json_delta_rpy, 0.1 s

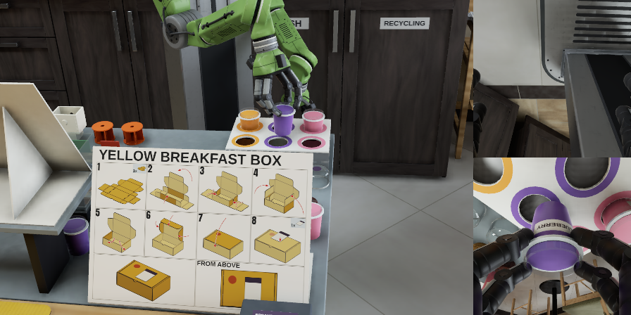R 461 -140 928, 34 3 -94, -9 100 0, 32, tips 19 -23 145, 18 24 145, -18 29 146, -18 -28 146. L 77 189 630, -25 0 -97, 0 -100 0, 126, tips 18 74 147, 18 -74 147, -18 -74 147, -18 74 147. Base. Camera 1596 -1004 1604, -73 47 -50, 56 83 -5

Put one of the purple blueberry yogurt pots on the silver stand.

{"right": {"position": {"x": -15.1, "y": 8.5, "z": -0.8}, "rotation": {"roll": 0.2, "pitch": 0.0, "yaw": 1.6}, "grip": 0.13}}
